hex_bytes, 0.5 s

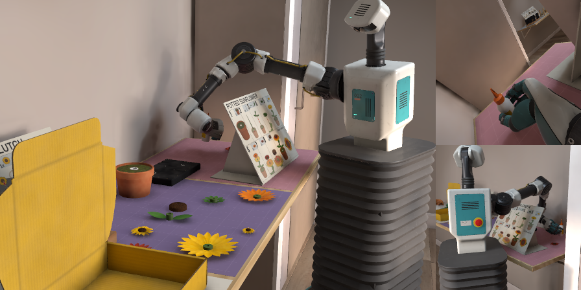R -34 484 2249, -36 41 84, 93 6 37, 29, tips 16 24 124, 21 68 125, 4 68 125, -13 64 122, -28 64 109. Base. Camera 573, 0 24 97, 100 -2 0

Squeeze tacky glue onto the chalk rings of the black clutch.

77A5136698F0609BDFDBC800800800800800800800800800800800800800800800800800800
